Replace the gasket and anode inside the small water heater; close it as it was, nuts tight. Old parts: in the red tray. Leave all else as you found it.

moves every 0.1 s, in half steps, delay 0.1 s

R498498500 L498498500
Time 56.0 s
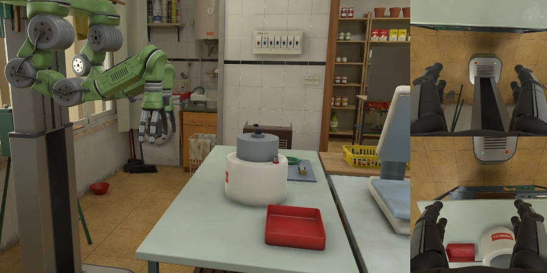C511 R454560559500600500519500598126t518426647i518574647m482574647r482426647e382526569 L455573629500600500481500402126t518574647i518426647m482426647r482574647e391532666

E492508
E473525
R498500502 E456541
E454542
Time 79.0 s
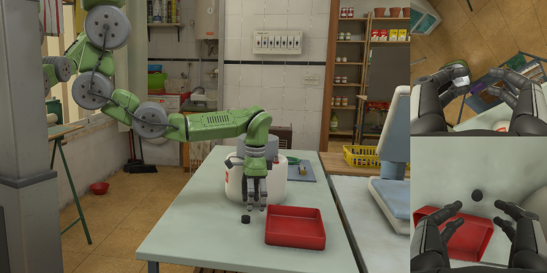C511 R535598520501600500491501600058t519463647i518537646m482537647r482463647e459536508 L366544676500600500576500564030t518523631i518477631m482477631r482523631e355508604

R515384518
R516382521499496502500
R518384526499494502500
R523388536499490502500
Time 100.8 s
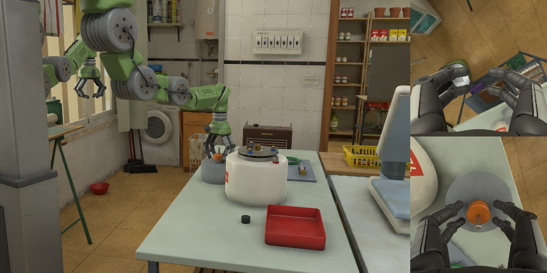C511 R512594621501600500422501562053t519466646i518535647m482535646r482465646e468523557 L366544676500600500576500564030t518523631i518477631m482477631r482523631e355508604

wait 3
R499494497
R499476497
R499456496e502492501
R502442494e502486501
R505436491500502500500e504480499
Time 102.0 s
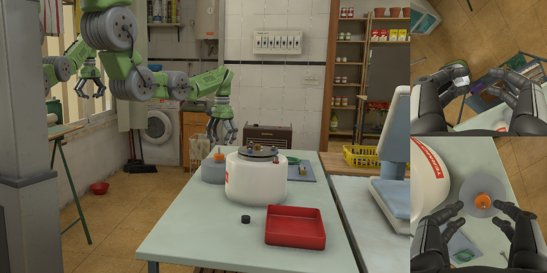C511 R515573616501600500426500568053t519466646i518535647m482535646r482465646e469516553 L366544676500600500576500564030t518523631i518477631m482477631r482523631e355508604

R548442413499542502500
R551464399499550502500
R547478391497552501500
R543484392497552501500
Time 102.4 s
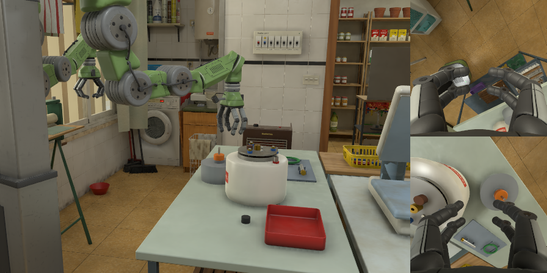C511 R523563601500600501448500585053t519466646i518535647m482535646r482465646e471513545 L366544676500600500576500564030t518523631i518477631m482477631r482523631e355508604

R534486399497548501500
R524488413499542502500
R518490432500534500500
R511494451498524499500
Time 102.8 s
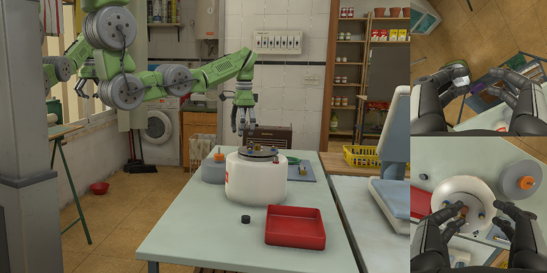C511 R532560578500600501484499599053t519466646i518535647m482535646r482465646e471512532 L366544676500600500576500564030t518523631i518477631m482477631r482523631e355508604

R504496472498514499500
hold
hold
hold
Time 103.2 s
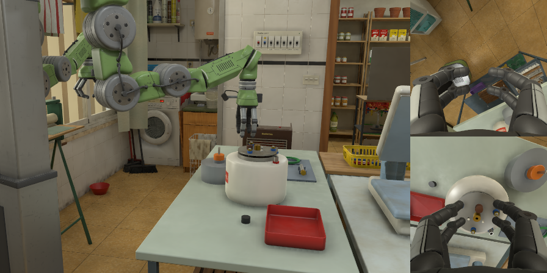C511 R533559573500600500492500600053t519466646i518535647m482535646r482465646e470512530 L366544676500600500576500564030t518523631i518477631m482477631r482523631e355508604

hold
hold
hold
hold
R498520499t500505500i500495500m500495500r500505500
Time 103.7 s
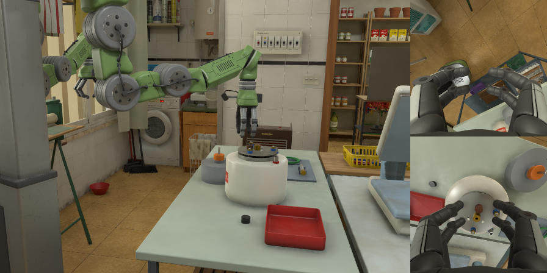C511 R533559573500600500492500600053t519466646i518535647m482535646r482465646e470512530 L366544676500600500576500564030t518523631i518477631m482477631r482523631e355508604

R496540499
R496546499t500505500i500495500m500495500
R498538499t500505500i500494500m500495500r500505500
R499532497m500495500r500505500e502524501
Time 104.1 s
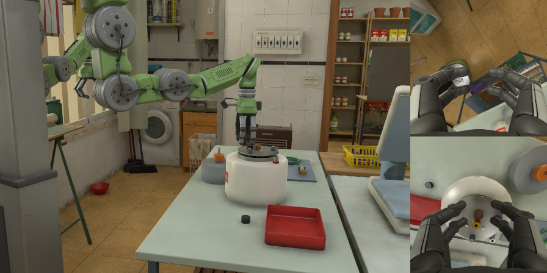C511 R532567573500600500492500600043t519471646i518530647m482530646r482469646e470516530 L366544676500600500576500564030t518523631i518477631m482477631r482523631e355508604

R499524497t500502500i500496499m500497500r500503500
R499514497t500506499i500491498m500492499r500508499
Rt500501500i500500499m500499500r500501500
Ri500502500
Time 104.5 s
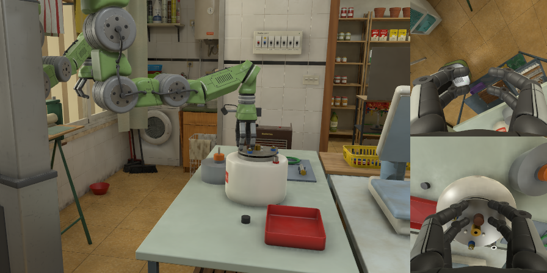C511 R533571573500600500492500600029t519476646i518522646m482523646r482476646e469519530 L366544676500600500576500564030t518523631i518477631m482477631r482523631e355508604

Ri500504501
Rt500502501i500498501m500498501r500502501
Rt500504500m500496500r500504500
Rt500505500i500495500m500495500
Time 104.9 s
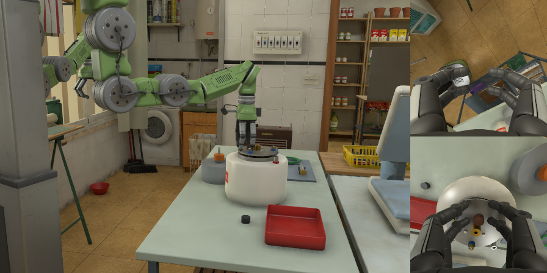C511 R532571573500600500492500600031t519477647i518524647m482523647r482476647e469519530 L366544676500600500576500564030t518523631i518477631m482477631r482523631e355508604

Rt500506500i500495500m500495500r500505500
Rt500505500i500495500m500495500r500505500
Rt500505500i500495500m500495500
Rt500505500i500495500m500495500r500505500
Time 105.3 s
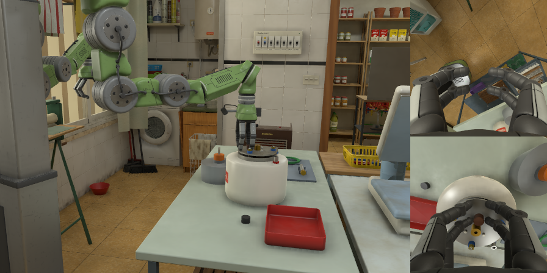C511 R533571573500600500492500600020t519483647i518519647m482518647r482481647e469519530 L366544676500600500576500564030t518523631i518477631m482477631r482523631e355508604

Rt500505500i500495500m500495500r500505500
Rt500505500i500495500m500500499r500500499
Rt500505500i500495500m500500499r500500499
Rt500505500i500495500
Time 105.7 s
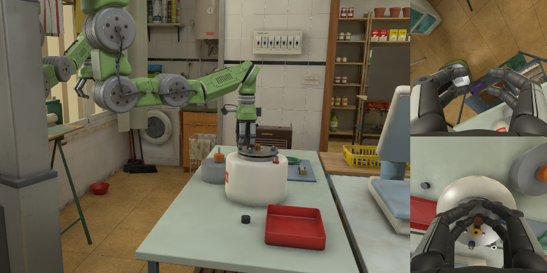C511 R532571573500600500492500600008t519489647i518513647m482517647r482482647e469519530 L366544676500600500576500564030t518523631i518477631m482477631r482523631e355508604

Rt500505500i500495500
Rt500505500i500495500r500500501
Ri500495500r500500501
Rt500502499i500497499m500497499r500503499
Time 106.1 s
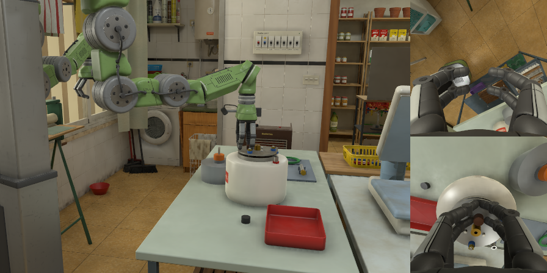C511 R533571573500600500492500600000t519494647i518508647m482518647r482481647e469519530 L366544676500600500576500564030t518523631i518477631m482477631r482523631e355508604

Rt500504497i500492496m500492497r500509497
R498496499t500503498i500495497m500495499r500505498
R498486499i500496498
R498472499m500496499
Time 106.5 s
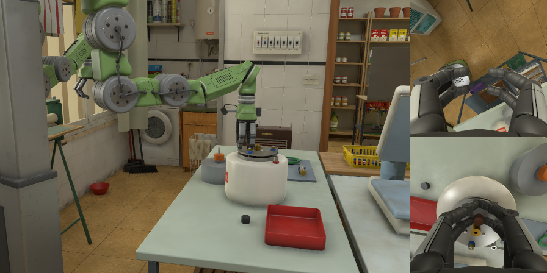C511 R532570573500600500492500600000t519494646i518507646m482517646r482482646e469519530 L366544676500600500576500564030t518523631i518477631m482477631r482523631e355508604

R499458497
R499448497
R499438497
R499432497
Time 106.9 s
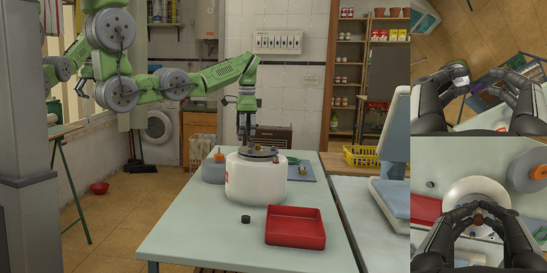C511 R532562573500600500492500600000t519494646i518507646m482517646r482482647e470515530 L366544676500600500576500564030t518523631i518477631m482477631r482523631e355508604

R499430497
R501432496499498502500t500502498i500497498
R508438488500492500500t500502498e516468503 Le501498503
R520452473500484500500t500502499e518478498
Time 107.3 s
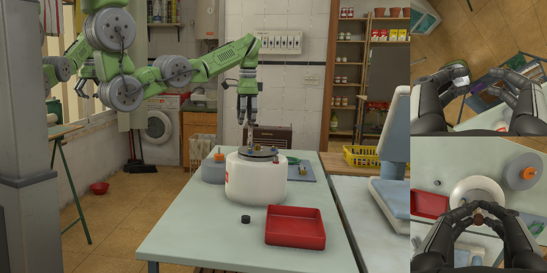C511 R533547573500600500491500600000t519494646i518507646m482517646r482482647e471506531 L366544676500600500576500564030t518523631i518477631m482477631r482523631e355508604

R541472449500470500500e529492489 Le501496503
R558488425500458500500
R566500409500450500500
R565500400500446500500e537498467
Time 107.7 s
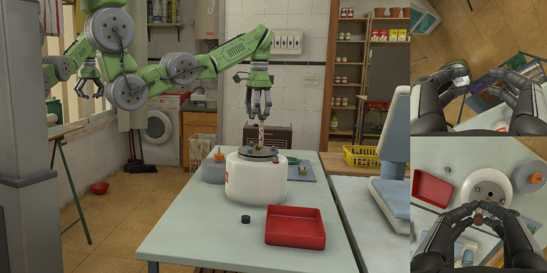C511 R545543559500600500462500593000t519494646i518507646m482517646r482482647e479504526 L366544676500600500576500564030t518523631i518477631m482477631r482523631e355507604

R560500396500446500500e533492461
R555500392501446498500e533498461
R547510391501446498500
R543524392501448498500e525518458
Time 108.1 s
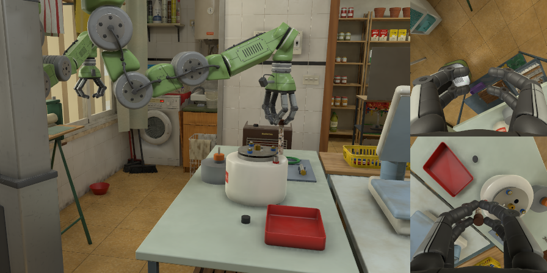C511 R557544536499600501429499570000t519494646i518507646m482517646r482482647e486504517 L366544676500600500576500564030t518523631i518477631m482477631r482523631e355507604

R534548399499452497500
R526568408499456497500
R519582416498460499500
R518586419499464497500
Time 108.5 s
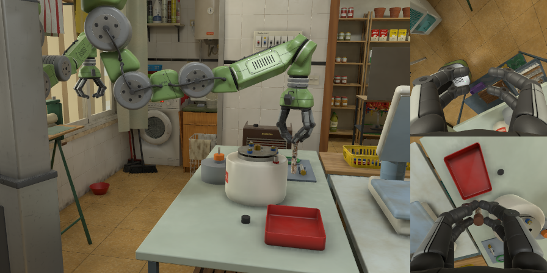C511 R563555518499600501412499547000t519494646i518507646m482517646r482482647e489510511 L366544676500600500576500564030t518523631i518477631m482477631r482523631e355507604

R513582426501468498500
R506572434501472498500
R503556450499478497500
R502540465499484497500
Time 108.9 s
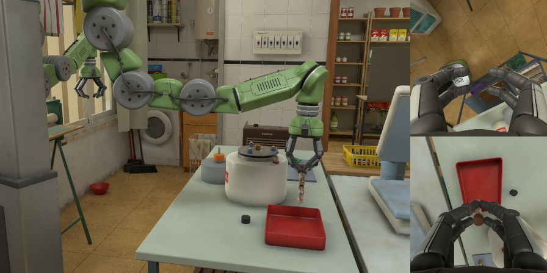C511 R566573502499600500403499524000t519494646i518507646m482517646r482482647e491523503 L366543676500600500576500564030t518523631i518477631m482477631r482523631e355507604

R500520483
hold
R496498499
R496496499500498500500
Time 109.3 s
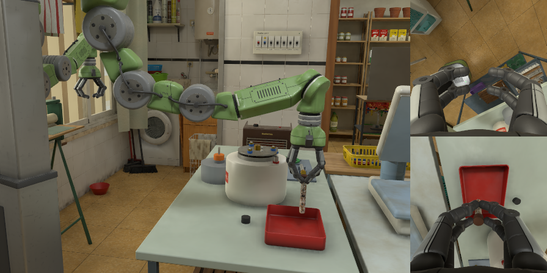C511 R567576499500600500402500521000t519494646i518507646m482517646r482482647e491525502 L366544676500600500576500564030t518523631i518477631m482477631r482523631e355507604

hold
hold
hold
hold
